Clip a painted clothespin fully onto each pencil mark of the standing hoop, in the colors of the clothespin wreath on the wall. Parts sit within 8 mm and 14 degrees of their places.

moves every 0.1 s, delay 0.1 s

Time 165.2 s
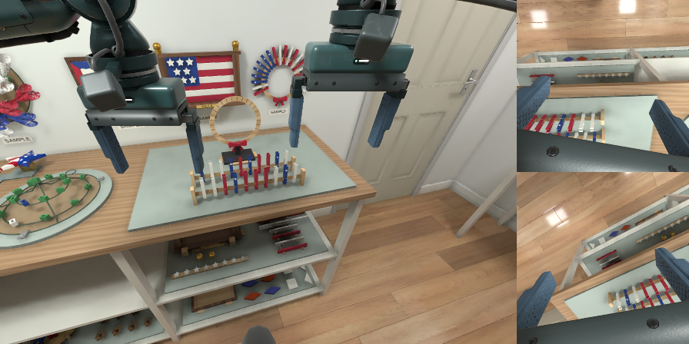C537 R528542322501600499400501500110e593504290 L460551319500600500400500499110e395509284

hold
B503499502
B511495506
B522491513
B534487519
B544483525
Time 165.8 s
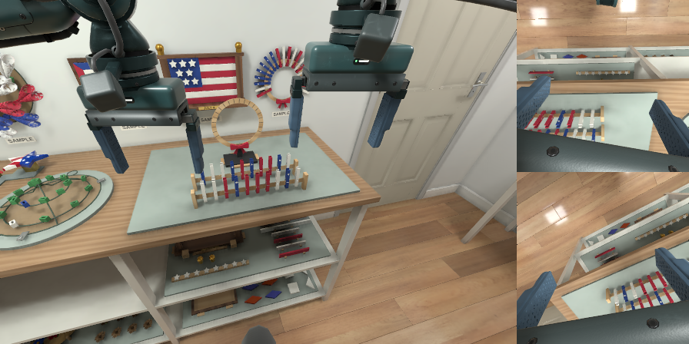C536 R528542322501600500400501500110e593504288 L460551319500600501400500499110e394509284

B552480530
B557478533
B561477535
B562476536
B561477535
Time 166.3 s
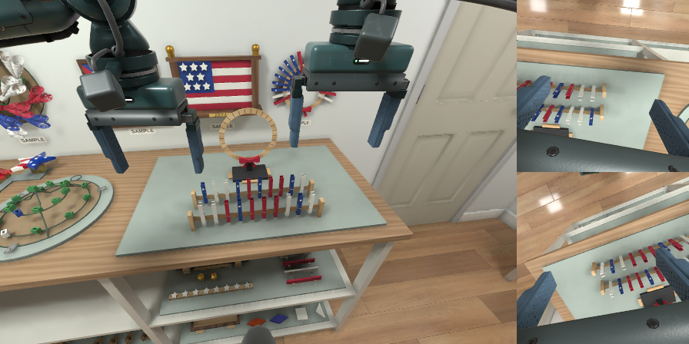C537 R528542322501600500400501500110e593504286 L460551319500600501400500499110e394509282

B558478533
B553480530
B546482527
B537486522
B526490515
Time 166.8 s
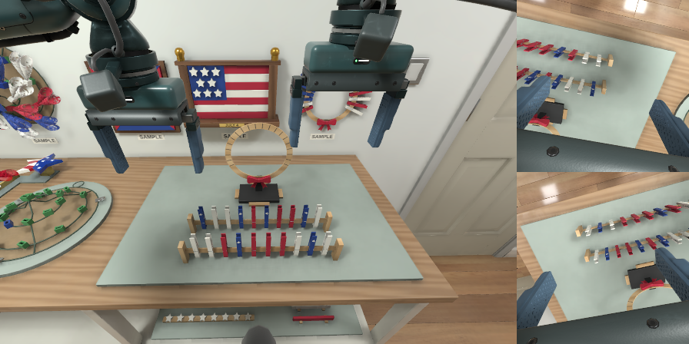C537 R528542322500600499400500500110e593504287 L460551319500600500400500499110e394509283

B515494508
hold
hold
hold
hold
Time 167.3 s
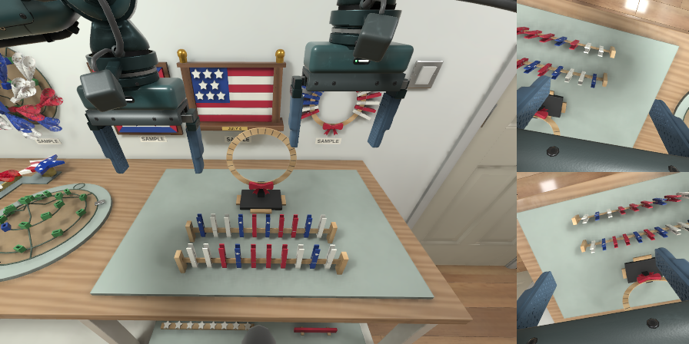C537 R528542322501600499400501500110e593504291 L460551319500600500400500499110e395509284

hold
hold
hold
R507499499502507500460 L503499500502493500460
R514499499504515500460 L506499500504486500460
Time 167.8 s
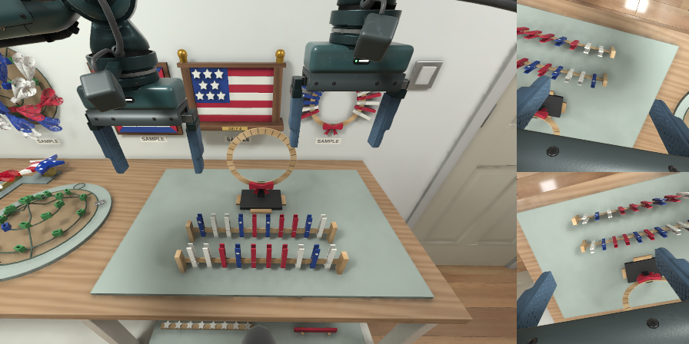C537 R528542322501600500400501501110e593504290 L460551319500600501400500498110e395509284

R518499498505518499460 L508498499505482501460
R518499498505518499460 L508498499504482501460
R518499499505517499460 L507499500504483501460
R518499499504517499460 L507499500504483502460
R518499499504518498460e509495488 L507498500505482502460e510487499
